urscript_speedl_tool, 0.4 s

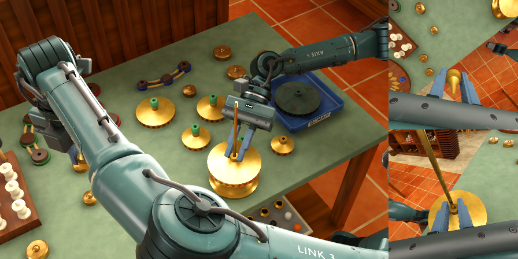R 49 797 589, -37 50 -78, -90 0 43, 17. L -209 596 439, 1 100 0, 92 -1 -39, 27. Base. Camera 891, -4 77 64, 100 5 0

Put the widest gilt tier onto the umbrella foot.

speedl(in_tool([-0.009, 0.000, 0.006, 0.00, 0.00, 0.00]), a=5) # right
rq_move(255) # right
speedl(in_tool([0.000, 0.000, 0.000, 0.00, 0.00, 0.00]), a=5) # left
rq_move(255) # left
set_base([0.000, 0.000, 0.000])
